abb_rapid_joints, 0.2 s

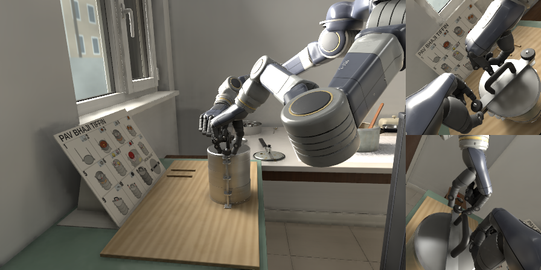R joints 45 66 -97 93 102 -36 -45, 472 0 180, 10 33 -94, 25 91 35, 0, tips 21 44 80, 17 47 124, 6 43 74, -10 40 66, -22 39 60. L joints 43 61 -93 119 29 -83 62, 431 79 189, 1 0 -100, -98 20 -1, 15, tips 16 -27 124, 15 -68 125, 7 -45 69, -10 -42 62, -22 -40 56. Torso joints 634. Base. Camera 354 830 429, 18 -95 -25, -98 -18 -5
T_ROB_R: MoveAbsJ [44.8,65.9,-96.9,92.5,101.8,-35.6,-44.9], vmax, fine, tool0;
T_ROB_R: g_MoveTo 0.0;
T_ROB_R: Set_thumb [20.8,44.0,80.5];
T_ROB_R: Set_index [17.3,47.1,124.1];
T_ROB_R: Set_middle [6.0,43.4,74.5];
T_ROB_R: Set_ring [-10.1,40.1,66.2];
T_ROB_R: Set_little [-22.4,38.8,59.5];
T_ROB_L: MoveAbsJ [42.5,60.8,-93.4,118.9,29.3,-83.4,61.6], vmax, fine, tool0;
T_ROB_L: g_MoveTo 14.6;
T_ROB_L: Set_thumb [16.4,-26.8,123.8];
T_ROB_L: Set_index [15.2,-67.7,125.4];
T_ROB_L: Set_middle [6.8,-45.1,69.2];
T_ROB_L: Set_ring [-9.7,-42.1,61.7];
T_ROB_L: Set_little [-21.8,-40.3,55.6];
Set_torso [634.3];
Set_base [0.0,0.0,0.0];

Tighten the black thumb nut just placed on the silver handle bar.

T_ROB_R: MoveAbsJ [44.4,65.4,-97.7,91.5,101.2,-35.7,-45.4], vmax, fine, tool0;
T_ROB_R: Set_thumb [20.8,44.4,80.6];
T_ROB_R: Set_index [17.1,45.9,123.7];
T_ROB_R: Set_middle [5.8,43.3,74.2];
T_ROB_R: Set_ring [-10.2,40.1,66.1];
T_ROB_R: Set_little [-22.4,38.5,59.2];
T_ROB_L: MoveAbsJ [42.5,60.9,-93.2,118.7,29.5,-83.3,61.4], vmax, fine, tool0;
T_ROB_L: g_MoveTo 0.0;
T_ROB_L: Set_thumb [13.5,-41.4,120.6];
T_ROB_L: Set_index [17.3,-51.6,121.5];
T_ROB_L: Set_middle [6.8,-45.1,68.5];
T_ROB_L: Set_ring [-9.7,-42.1,61.8];
T_ROB_L: Set_little [-21.6,-40.4,55.6];
